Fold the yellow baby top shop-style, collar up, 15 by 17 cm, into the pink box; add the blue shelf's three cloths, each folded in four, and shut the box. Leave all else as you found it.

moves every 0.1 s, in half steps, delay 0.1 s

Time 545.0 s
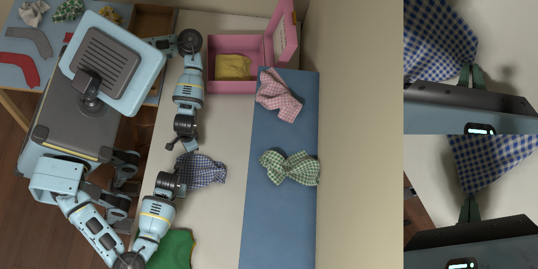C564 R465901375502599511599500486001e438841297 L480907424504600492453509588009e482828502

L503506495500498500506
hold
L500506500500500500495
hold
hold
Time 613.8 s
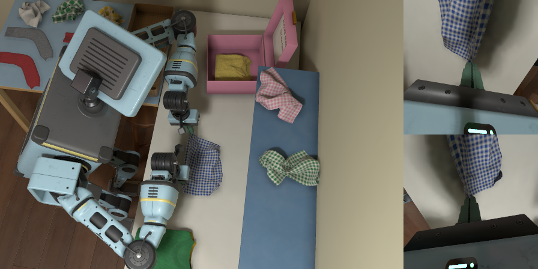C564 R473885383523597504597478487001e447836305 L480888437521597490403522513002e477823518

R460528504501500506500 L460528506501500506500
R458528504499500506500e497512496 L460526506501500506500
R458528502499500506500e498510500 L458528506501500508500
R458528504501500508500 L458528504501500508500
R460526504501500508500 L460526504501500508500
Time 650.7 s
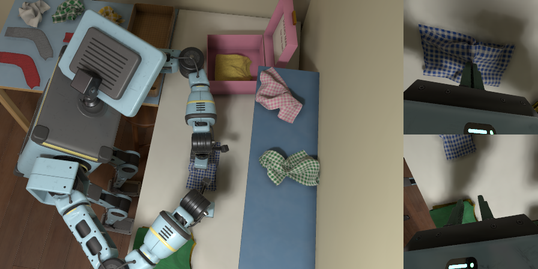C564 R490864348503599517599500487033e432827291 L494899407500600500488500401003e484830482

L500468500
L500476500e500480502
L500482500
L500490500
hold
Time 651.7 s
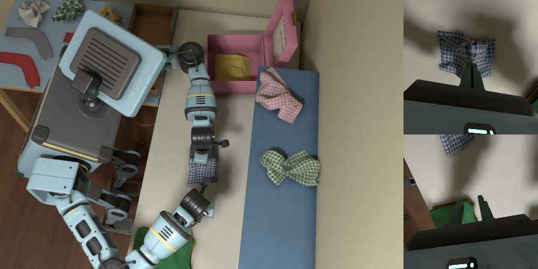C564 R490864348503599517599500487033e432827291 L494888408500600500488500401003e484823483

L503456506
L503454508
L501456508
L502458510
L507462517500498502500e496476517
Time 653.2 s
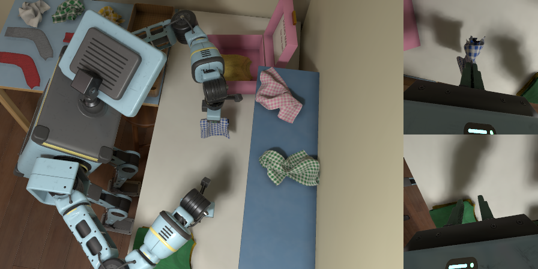C564 R490864349503599517599500487033e432827291 L506859438500600499494499400003e479811508

L514484536e490492524
L509492519e494496513
L503498506e498496502
hold
L500500500
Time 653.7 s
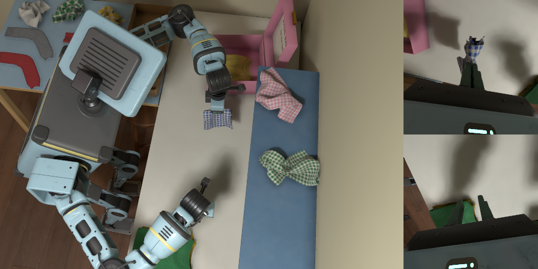C564 R490864348503599517599500487033e432827291 L508857444500600500495500400003e476809514

hold
hold
hold
hold
hold
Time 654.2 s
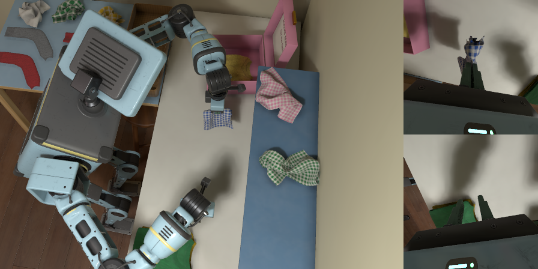C564 R490864348502599517599500487033e432827291 L508857445500600500495500400003e476809514

hold
hold
hold
hold
hold
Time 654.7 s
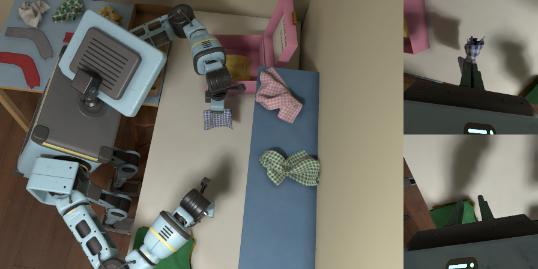C564 R490864348503599517599500487033e432827291 L508857445500600500495500400003e476809514

hold
hold
L505488519500498500500
L511476543
L515466560498498500500
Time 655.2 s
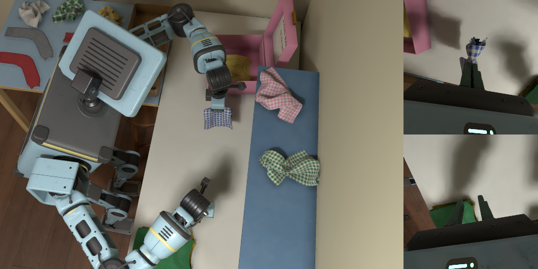C564 R490864348503599517599500487033e432827291 L510854449500600500496500400003e475809517

L519464568500498500500
L519464574500498502500
L520466576500498502500
L520472576500496500500e474488538
L519482572e477494534
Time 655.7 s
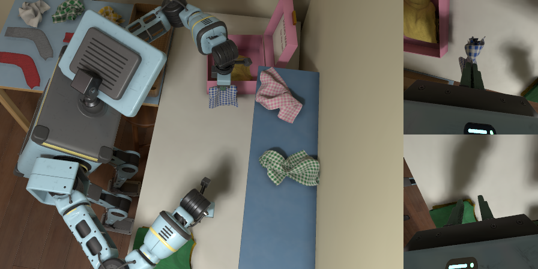C564 R490864348502599517599500487033e432827291 L515846468500600499498499400003e469807528

L521490570e479500532
L521498568e482510529
L521502570e482506527
L521504572502498500500e484510525
L521502572e483506523
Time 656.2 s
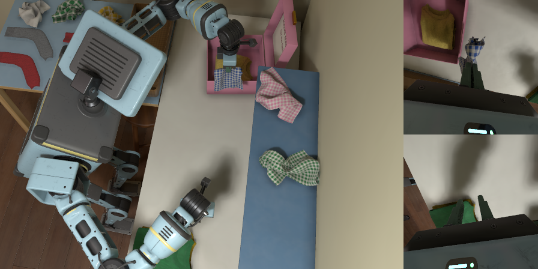C564 R490864348502599517599500487033e432827291 L520845486500600499499499400003e464808534

L519504568
L518504562500500500500
L516506552
L513508543500498500500
L509510533
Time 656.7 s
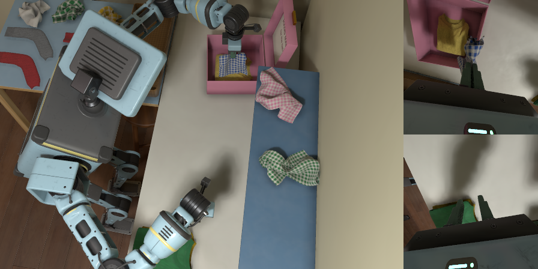C564 R490864348503599517599500487033e432827291 L524846502500600500500500400003e461811540

L505518521
L502530514
L502544510
L501552508
L499548506
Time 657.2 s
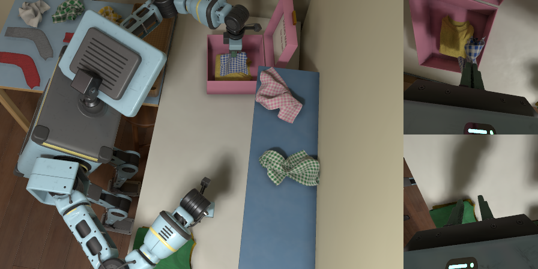C564 R490864348503599517599500487033e432827291 L525854507500600500500500400003e459814542

L499538504
L500520502
hold
L500500500
Le498494500
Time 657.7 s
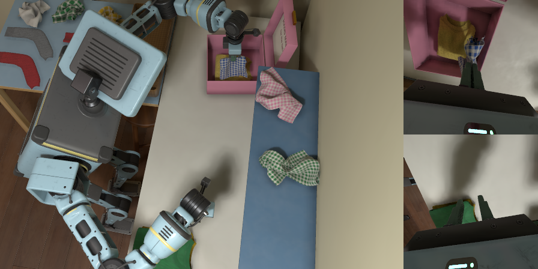C564 R490864348503599517599500487033e432827291 L525861508500600500500500400003e458817544

hold
hold
hold
hold
hold
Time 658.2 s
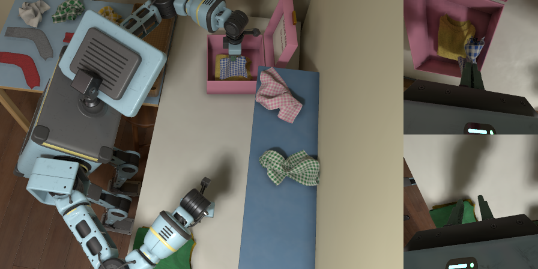C564 R490864348503599517599500487033e432827291 L525861508500600500500500400003e458817544

L494512501
L490526502
L488536504
L491540505
L496540515496500501500
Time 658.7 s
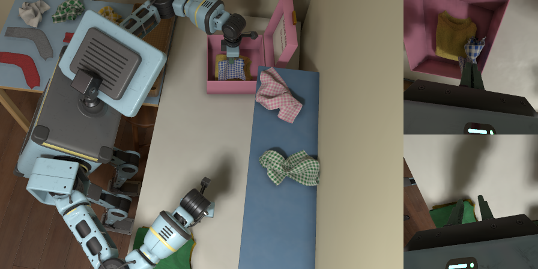C564 R490864349503599517599500487033e432827291 L523867509500600500500500400003e456820546

L504538526494500501500
L508536537492500501500
L509536543492500499500
L508536541494500499500
L507534535494502499500
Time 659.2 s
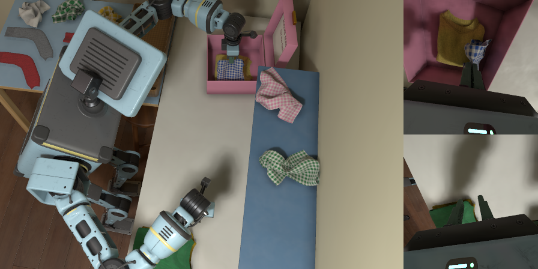C564 R490864349503599517599500487033e432827291 L524878518500600494500494400003e453824549

L507532531494500499500e491504507
L505530532494500501500
L505528530494500501500
L505530530494500499500
L505528530494500499500
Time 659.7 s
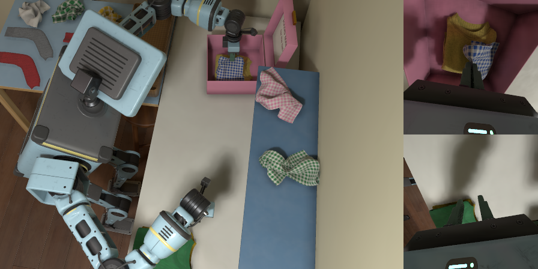C564 R490864348502599517599500487033e432827291 L526886527500599488500488401003e451826551

L505528530
L505528530496500501500
L504526528496500501500
L502522524496500499500
L501516518496500499500
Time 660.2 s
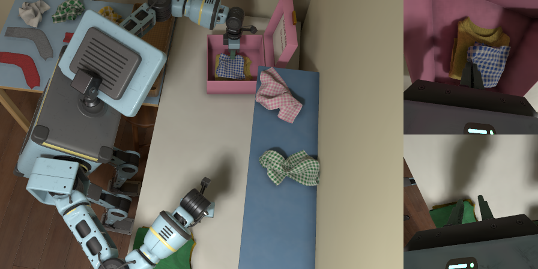C564 R490864348503599517599500487033e432827291 L526893534500599484500484401003e451829551

L500508512
hold
hold
hold
hold
L500504500
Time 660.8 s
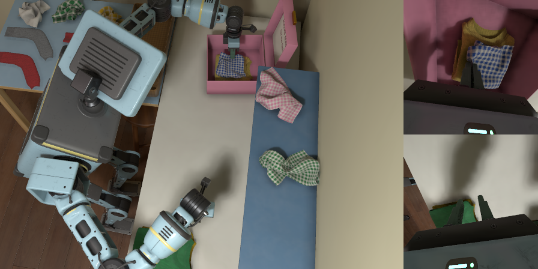C564 R490864348503599517599500487033e432827291 L526894536500599483500483401003e450830551

L500508500500500500506
hold
L501504504504500501511
L501502506506500501500
L501500508506500499509
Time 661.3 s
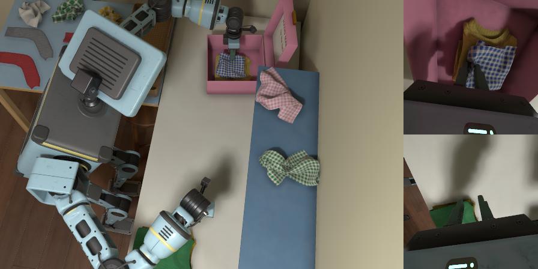C564 R490864348503599517599500487033e432827291 L527895536500599485500485401017e451830551

L500500510506500499500
L500502512506500499509
L500502512506500501500
L500500512506500501500
L500498514506500499500
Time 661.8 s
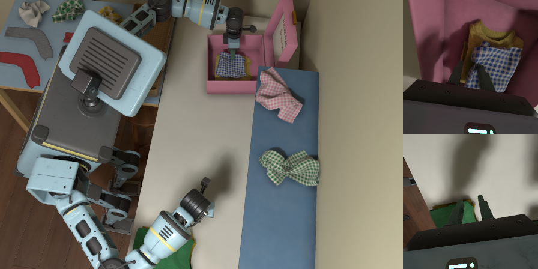C564 R490864348503599517599500487033e432827291 L526895539500600491500491400035e451830551

L501500518506500499500
L500500516508500501500
L500500512508500501500
L499490508
L499478504504500499500
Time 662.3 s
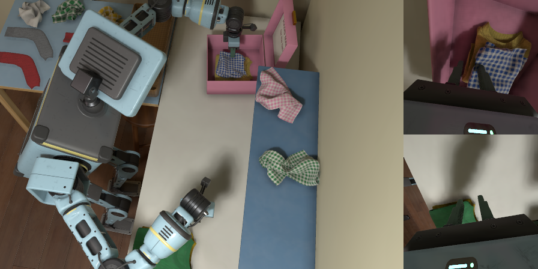C564 R490864348502599517599500487033e432827291 L526895543500600497500497400035e451830551

L500464500
L500454498504500499500
L500450498e502478500
L499450496502500502505
L501454492
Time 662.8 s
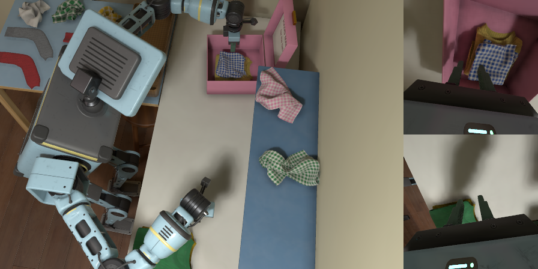C564 R490864349503599517599500487033e432827291 L527884543500600499500499400035e450826551

L502458488502500500505
L503456479
L502454473500500500505
L503456469
L505458467500500500505
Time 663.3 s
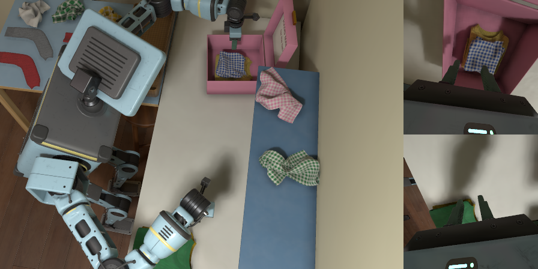C564 R490864348502599517599500487033e432826291 L527871537500600500500500400050e452822550

L505462467
L504464471500500500505
L502470475
Re500500498 L503480481e507484493
L502490490
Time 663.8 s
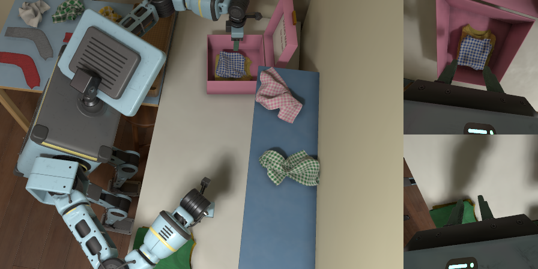C564 R490864348503599517599500487033e432826291 L528862529500600500500500400060e454818547

hold
R500498502502500500500 L500498500
R500500500
R500498500 L500498500500502500500
R501490506500498490500 L499486496497514496500
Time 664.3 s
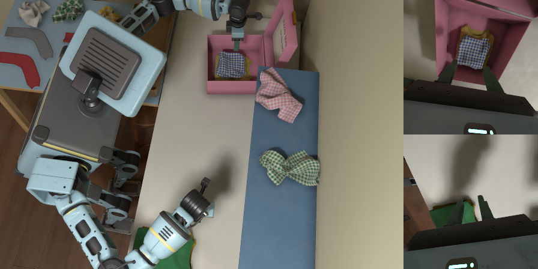C564 R490864348502598518599500487033e432827291 L529862529500600500499500400060e455818547

R504480516501496480503 L501474492495528493496
R503472520500496476500 L500464490495534491500
R501466522502496475500 L500458488497534490495
R502462524502494473500 L500452488497534492500
R502460526502494473500 L500448486495536493500
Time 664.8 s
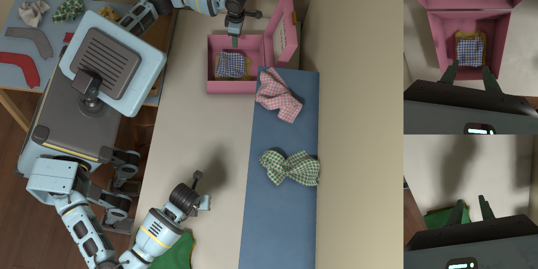C564 R491856354523595519597479491036e429825289 L529852526507600495470497405054e453816548

R502458528502494475500 L500448484495536491500
R503458530500494476503 L498448484495534491496
R503460532500494476500 L498446484495534493500
R503462532502496475503 L500448484495534493500
R505468530502496475500 L499454482495534491500e499480496
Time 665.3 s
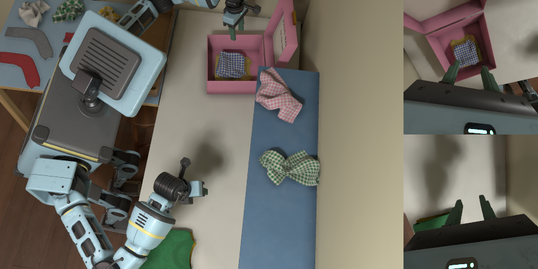C564 R492845362543587522590457495040e429822289 L529838522512598486441496419050e453812547

R507472531502494475500 L499458480495534491495
R509476533501494480500 L499466482497534490500
R509480533502496484500 L499474482497534490500
R511480535502496484500 L501480482498530484500
R512482537500496484500 L505484481499526478500
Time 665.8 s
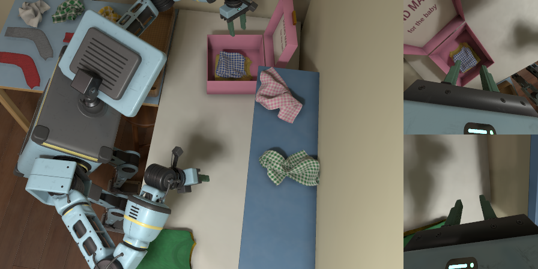C564 R494839371558578525580441499040e432821291 L529829517517596478419501442045e453810547

R512482539500496486500 L507486481500524474500
R514482540500496486500 L509486478500524474500
R517482542500498486500 L511486478500524474500
R517482544502496486500e526488524 L512486476500522474497
R517484544502496484500 L514486474500522474500
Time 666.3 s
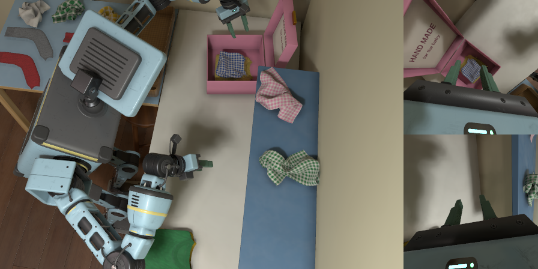C564 R498835381566570527573431501040e438820296 L531825512533591473411520459045e450811549

R519484544500496484500 L516486473500524474500
R519484546500496486500 L516488471500524474500
R521484545502496486500 L518488471498524474500
R519484546502496484500 L518486471498524474500
R519486546500496484500 L518488471500522474500
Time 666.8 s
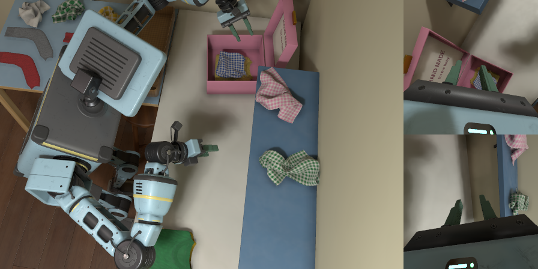C564 R504830394575559530561421503040e447819305 L536821503548580463412544481042e448814551

R521486545500498486500 L518488471500522474500
R521486547500498486500 L517488469500524474497
R521486545502496486500 L519488469500524474497e496506503
R521486543502496484500 L519488469500524474500e502506500
R521486541500496484500 L518488471500524474500e502508500
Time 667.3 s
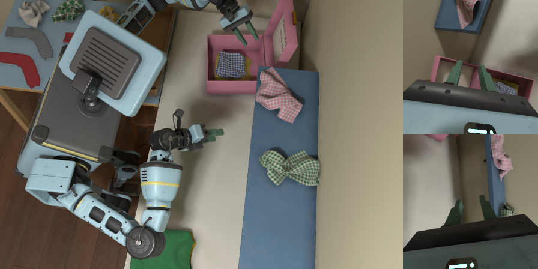C564 R509826405581549533551414505040e453819313 L541819496557568453422563497039e448816552

R519486542500496484500 L516490471500524474500e502506500
R518488540500496486500 L516490473500522474500e504512499
R518488538502496486500 L516490473498522474500e508512497
R518490536502496486500 L516492473498524474500
R515492534500496484500 L514492476500524474500
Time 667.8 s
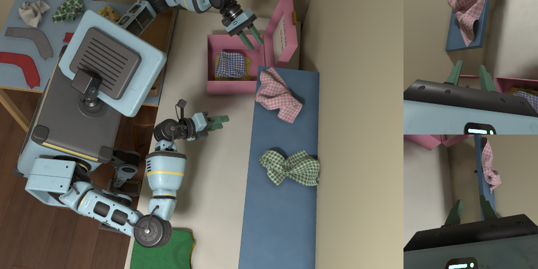C564 R514823417586536536537407506040e458820323 L545815488560552439443581513039e450819551

R515490532500496484500 L511490478500524474500
R512490528502496486500e509502521 L509492478500524474497
R512490526502496486500e507498517 L509492480500524474500
R512490523500496484500e507506517 L507492483500524474500
R509490519500496484500e506512513 L506490485500524472500
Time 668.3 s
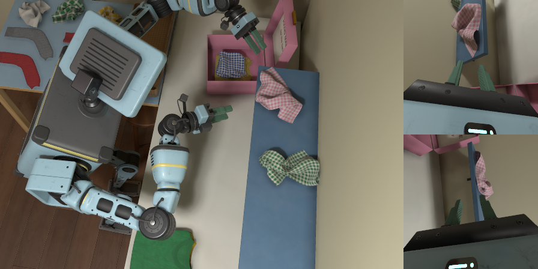C564 R518820424589525539524403507040e461820327 L548813483557539427466591523036e452822550

R506498515500496488500e503510508 L504498487500522476500
R503494510501498492500 L501496492500512484500
R500496502501500496500 L499498496499504494500
hold
L500498500
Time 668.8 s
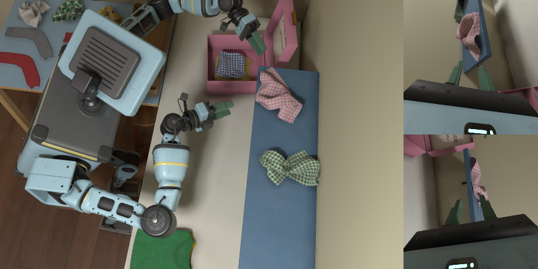C564 R519819427590517541516402507040e461822329 L549812481552531421483595526036e454825548

R500500500 L500502500500500500503
L502512498
L505524495500500500504
L507532493
L507538491500500500503
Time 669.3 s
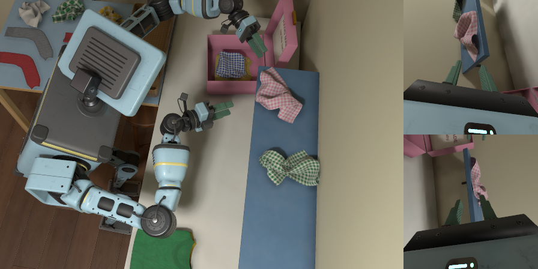C564 R519819427590517541516402507040e461822329 L549816480552531421483595526042e454826548

L509540491
L511536490500500500503
L510530488
L510522486
L513510482
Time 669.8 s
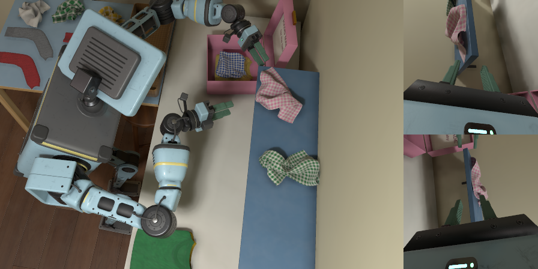C564 R519819427590517541516402507040e461822329 L552825477552531421483595526048e455830547

L516504475
L520502471
L519500469
L518500473
L513500478
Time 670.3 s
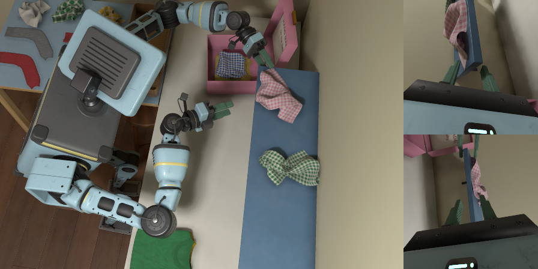C564 R519819427590517541516402507040e461822329 L557826469552531421483595526048e461831542

L510506486e509494493
L505508493
L502510498
L502508498
hold
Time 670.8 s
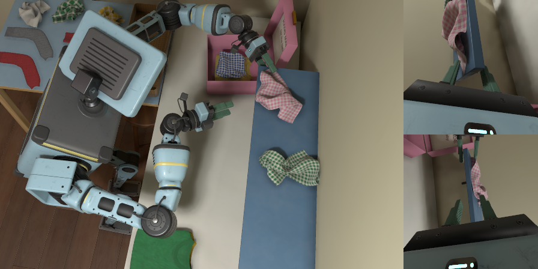C564 R519819427590517541516402507040e462822329 L558828467552531421483595526048e462830541

hold
L500500500
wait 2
L500502500
L498504498
L498506498
L498508498
hold
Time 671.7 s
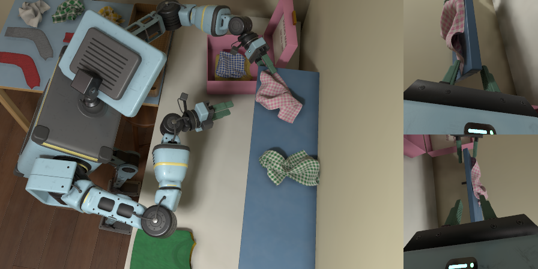C564 R519819427590517541516402507040e462822329 L558829467553530421483595525049e462831541

hold
hold
L497508507
L492508511
L489508518
L485508523
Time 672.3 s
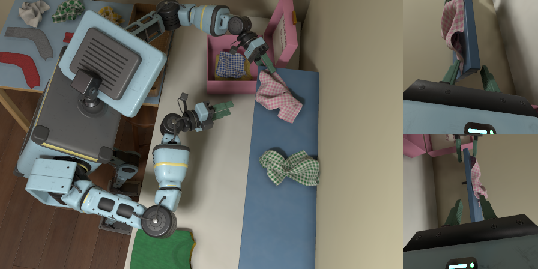C564 R519819427590517541516402507040e462822329 L557829468553530420484595525049e461831542

L486508524
L486508524
L486508524
L487508522
L489508518
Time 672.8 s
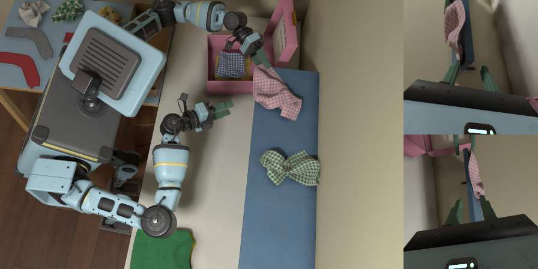C564 R519819427590517541516402507040e462822329 L553829474553530420484595525049e456832547

L492508515
hold
hold
hold
L497504505
